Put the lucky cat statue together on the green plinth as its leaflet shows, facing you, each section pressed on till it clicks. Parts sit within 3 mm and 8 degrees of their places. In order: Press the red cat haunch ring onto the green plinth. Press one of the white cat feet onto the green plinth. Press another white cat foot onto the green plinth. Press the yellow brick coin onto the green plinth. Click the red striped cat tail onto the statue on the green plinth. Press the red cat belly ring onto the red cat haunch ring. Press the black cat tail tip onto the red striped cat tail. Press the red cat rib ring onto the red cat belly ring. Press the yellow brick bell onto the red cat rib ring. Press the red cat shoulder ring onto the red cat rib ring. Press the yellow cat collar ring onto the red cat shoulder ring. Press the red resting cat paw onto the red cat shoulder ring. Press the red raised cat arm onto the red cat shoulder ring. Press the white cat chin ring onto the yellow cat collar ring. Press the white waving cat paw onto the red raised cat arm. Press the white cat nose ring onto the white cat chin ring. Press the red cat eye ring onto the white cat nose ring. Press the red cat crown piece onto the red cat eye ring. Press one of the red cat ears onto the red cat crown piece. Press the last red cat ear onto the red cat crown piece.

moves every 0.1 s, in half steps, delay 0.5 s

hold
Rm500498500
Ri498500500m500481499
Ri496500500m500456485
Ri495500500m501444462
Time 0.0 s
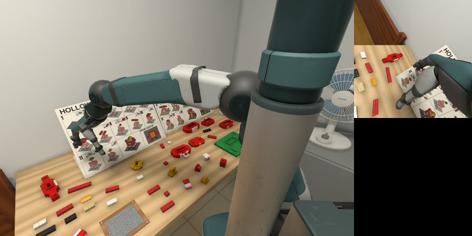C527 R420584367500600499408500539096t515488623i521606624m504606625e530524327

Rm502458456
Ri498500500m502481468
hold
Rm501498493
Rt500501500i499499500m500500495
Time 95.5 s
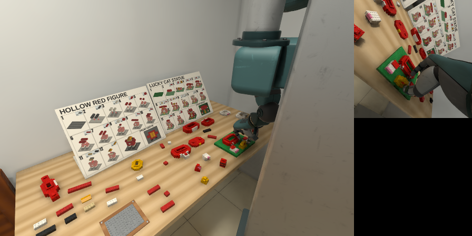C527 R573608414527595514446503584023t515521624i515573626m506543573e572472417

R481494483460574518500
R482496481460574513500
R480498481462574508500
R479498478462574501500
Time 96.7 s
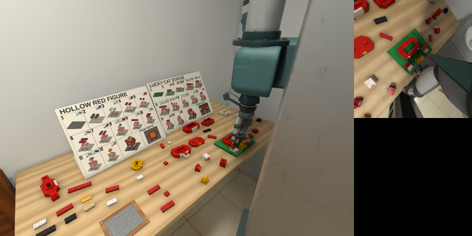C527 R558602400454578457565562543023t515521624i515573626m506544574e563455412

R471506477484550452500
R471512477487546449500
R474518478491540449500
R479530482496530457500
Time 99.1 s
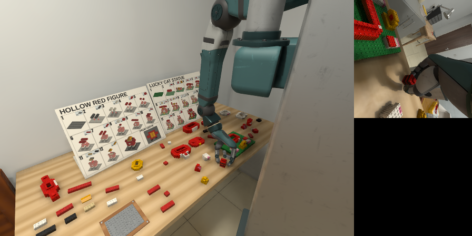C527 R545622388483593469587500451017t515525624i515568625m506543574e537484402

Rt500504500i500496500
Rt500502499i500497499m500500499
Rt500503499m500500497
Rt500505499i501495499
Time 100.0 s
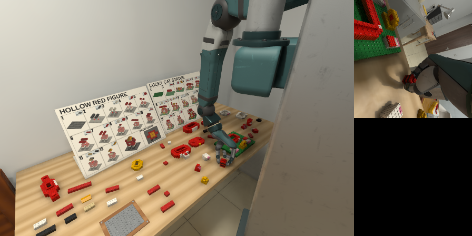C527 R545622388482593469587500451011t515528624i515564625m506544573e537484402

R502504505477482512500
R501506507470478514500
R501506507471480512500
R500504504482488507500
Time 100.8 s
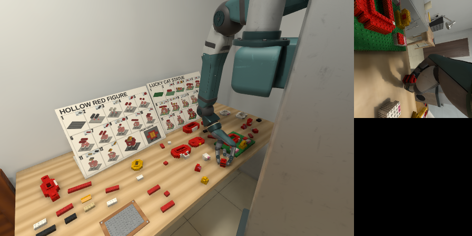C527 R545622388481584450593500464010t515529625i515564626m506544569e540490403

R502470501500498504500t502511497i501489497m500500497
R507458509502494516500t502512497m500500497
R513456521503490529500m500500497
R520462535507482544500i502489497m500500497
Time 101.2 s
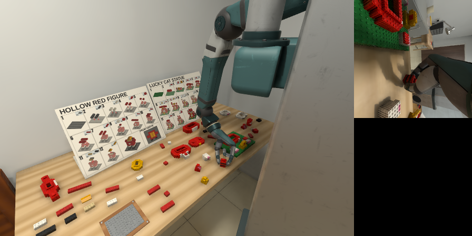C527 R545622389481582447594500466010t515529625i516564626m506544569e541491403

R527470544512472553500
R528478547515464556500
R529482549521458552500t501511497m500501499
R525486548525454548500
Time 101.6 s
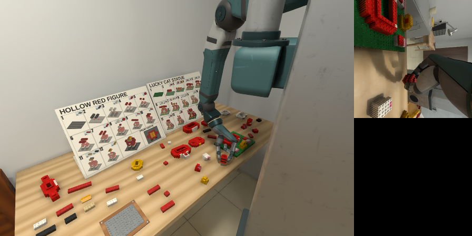C527 R546615391474581447595510469009t516530624i515563626m507544566e543481406

R525488550530450543500
R523490549532444537500
R523492549534440532500
R521492548537438525500
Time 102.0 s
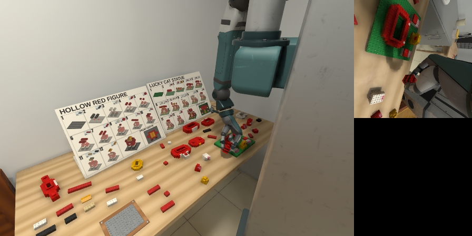C527 R551610400457572446588548494009t516530624i516563626m507544564e555469412

R521492548540436519500
R521494548540434513500
R520496545541434506500
R518496545540434502500
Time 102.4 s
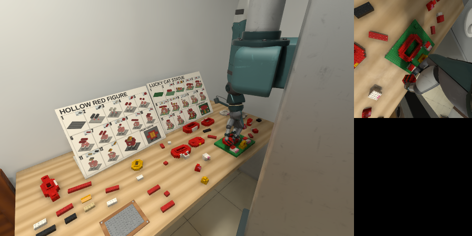C527 R556607410458572445565566537010t516530624i516563626m507545563e565462414

R518496545541434496500
R519496543541434489500
R520500541543434486500
R520502539544436479500
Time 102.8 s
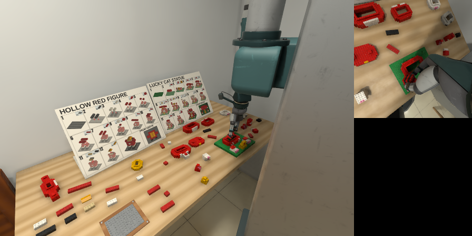C527 R561607420475583451531555577010t516530624i516563626m507545563e570459415

R519506538545438476500
R519510536545440471500
R517516536542444468500
R517522531537452468500
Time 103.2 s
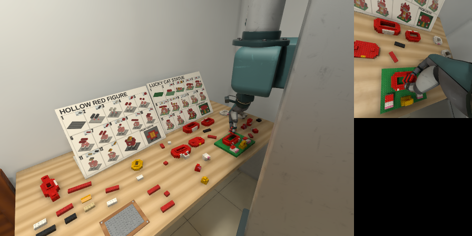C527 R566606430499596471492529595010t516530624i516563626m507545563e573460416

R513526525533462473500
R510532517524474480500
R506538511514484487500
R502526505
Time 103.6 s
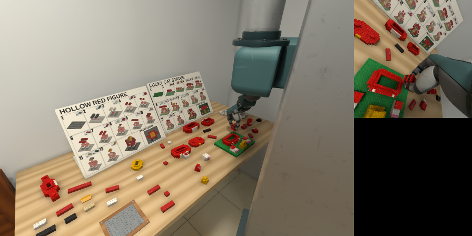C527 R571608440523597506455505589010t516530624i516563626m507545563e574466417

R502510501503498499500
R500500500
hold
hold
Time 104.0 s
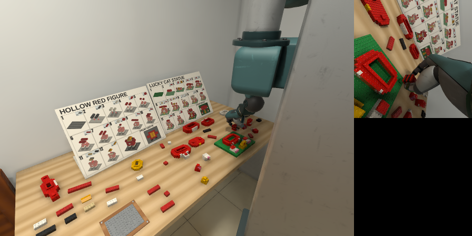C527 R573614445535589528438499578010t516530624i516563626m507545563e575478417

R500504500501498498500
R500508500502496496500
R501510498
R501508498
R500508500
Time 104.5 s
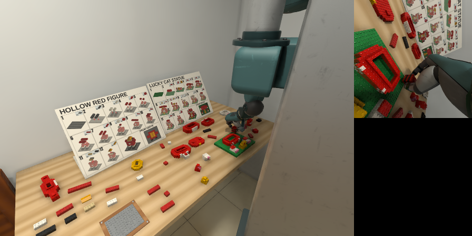C527 R573616445535589530437499578010t516530624i516563626m507545563e575479417

R500508500
R500508500
R500506500
R500504500
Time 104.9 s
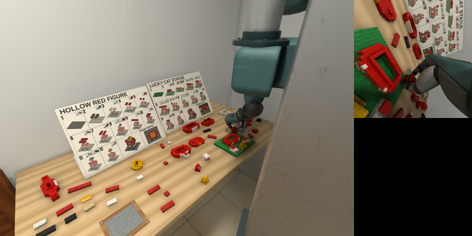C527 R573617445536588531436499577010t516530624i516563626m507545563e575481417

R500504500
R500504500498500499500
hold
hold
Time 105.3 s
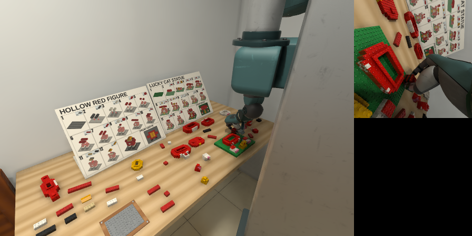C527 R573619445536588531436499577010t516530624i516563626m507545563e575483417

R500508500t502513496i502486495
R502514501t503522493i504478492
R501518498t503526491i504475490
R501522498i504475490
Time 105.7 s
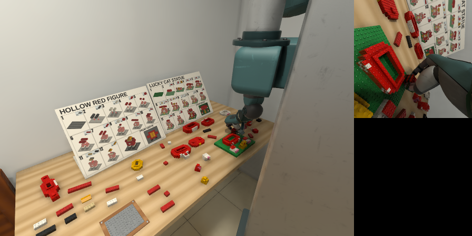C527 R573619445536588531436500577010t515530624i515563626m507545563e575483417

Rt504526491
Rt504526490
hold
hold
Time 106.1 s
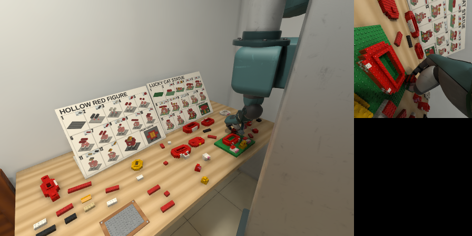C527 R573620445536588531436499577009t515530624i516562625m507545563e575484417

R500508500
R500500500t503520494i502481493
R500498500t500507498i500493498
R500498500t499499500i500501500
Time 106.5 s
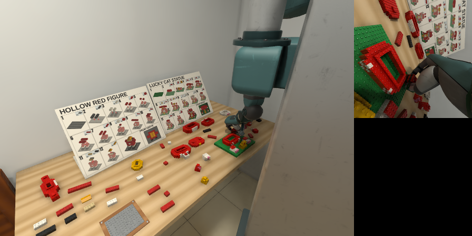C527 R573620445536588531436499577009t514530624i517563625m507545563e575484417

Rt499497500i501503500
Rt499495500i501505500
Rt500493500i500507500m500499505
Ri499506500m500500506
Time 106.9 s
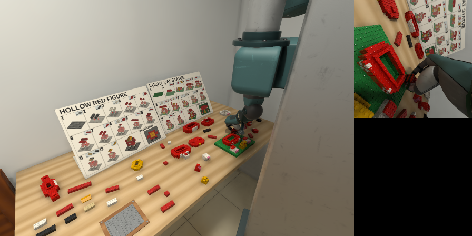C527 R573619445536588530436500577009t515530624i516563625m507545563e575483417

Rt501497500m500500506
Ri499501500m500500506
R501496498i499500500m500499505
R500474500
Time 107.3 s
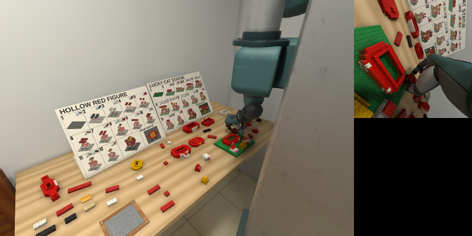C527 R573619445536588530436500577017t514525624i517568625m507544564e575483417

R496450500t500494500i499506500
R475432509498498504500t500482500i500518500
R447430519495496507500t500480500i500519500
R417446532493496512500
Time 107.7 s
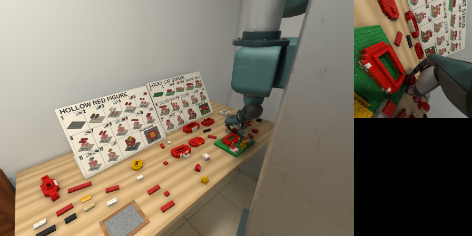C527 R573619445536588530436500577021t515522624i516572625m507544572e575483417

R395470538490496513500
R384488542489496515500t500498500i500502500
R380496543487496514500
R380504543487498514500
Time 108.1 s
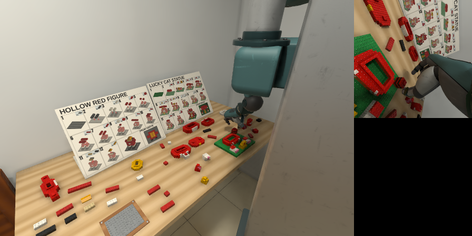C527 R568607447533589530435499576042t515508624i515587626m507543574e571470417

R381512541488498512500
R387524537488500512500
R397534532489502511500
R428546522492502508500m500500501
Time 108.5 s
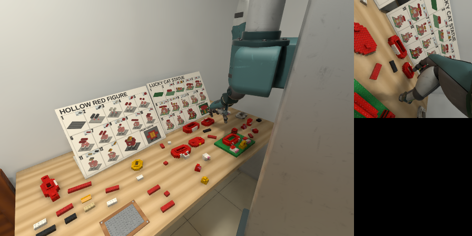C527 R546603455524594523433499574052t515501624i515592625m507543574e559465413

R459550511
R481534503499500502500
hold
R498502499
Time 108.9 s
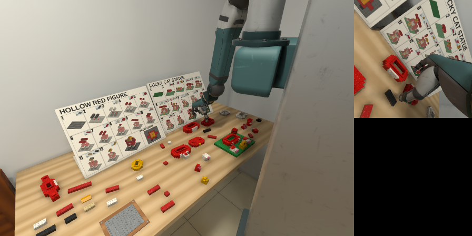C527 R523608462516598515433500574052t515501624i515592625m507543574e549472409

hold
hold
R494506500500498500500
R487514499
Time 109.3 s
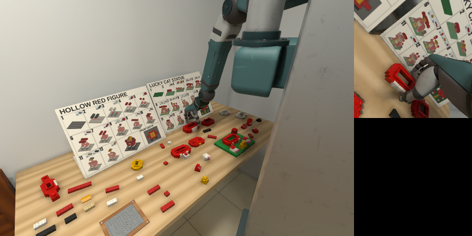C527 R518615464515598513433500574052t515501624i515592625m507543574e547481408

R487524499
R494528498t500505500i500495500
R500526500i500497500m500500499
R501520498t500504500i500496500m499500500
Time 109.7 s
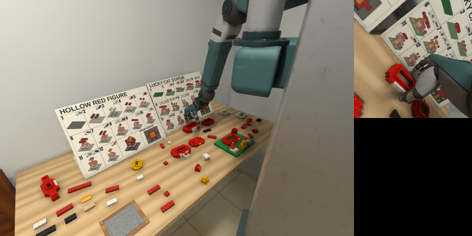C527 R517615464515598513433500574052t515501624i515592625m507543574e547481408

R500512500t500504500i500497500m500500499
Rt500501500i500500499m500500501
R500500500i500499500
Rt500505500i500495500
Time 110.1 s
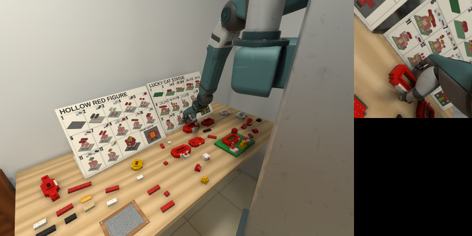C527 R516620464515598513432500574047t515504624i515589625m507543574e547487407

Ri500494500
Ri500495500m500500499
Rt500504500i500495500
Rt500503500i500496500
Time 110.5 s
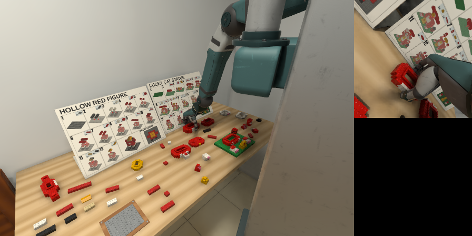C527 R515622464515598513432500574044t515507624i515588625m506543575e547489407

Rm500500497
Rt500504500i500496500
Rm500500497
Rm500500497
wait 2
R499500497513480490500
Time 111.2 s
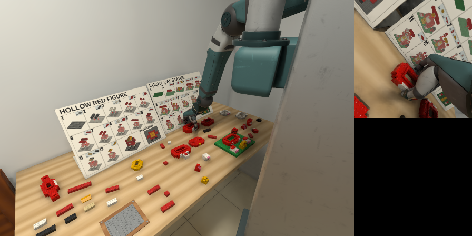C527 R515622464514598513432500574038t515510624i515582625m506543573e547489407

R498502495524462480500
R498504490527458477500
R499502493526464480500
R500502496518478488500
hold
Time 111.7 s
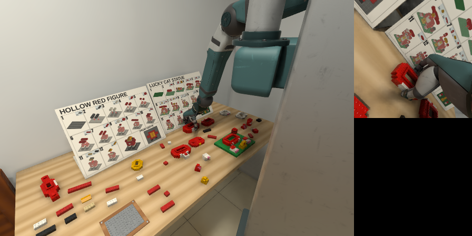C527 R515622464516597517429500571038t515510624i515582625m506543569e547489407

hold
R500500500500500500500
R500498500t501506500i501494500
R501486498t501511499i501489499m500500499
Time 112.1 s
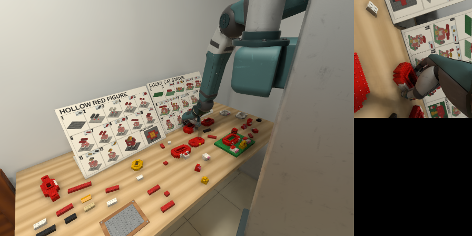C527 R515622463522590538414500551038t515511624i515582625m506543569e545490406

R503470497t501518498i501483498m500500497
R512454492500502500500i501483498
R525446482498504499500t501519498i502482498m500500497
R551446463497508501500m500500497
R575452447497512503500
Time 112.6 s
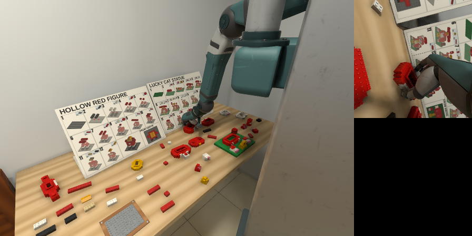C527 R515621463522590538414500550037t515511624i515582625m506543569e545489406

R590462436495516502500
R599470431495518502500m500501499
R602480428495520502500
R602486428495520502500
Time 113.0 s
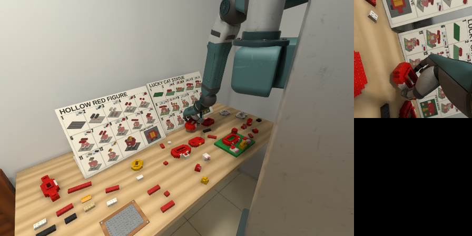C527 R520611459523590537415500552036t515512624i516581625m506543565e546477408

R601492430495522502500
R601500432495522502500
R588514442497520501500
R570526453497518501500
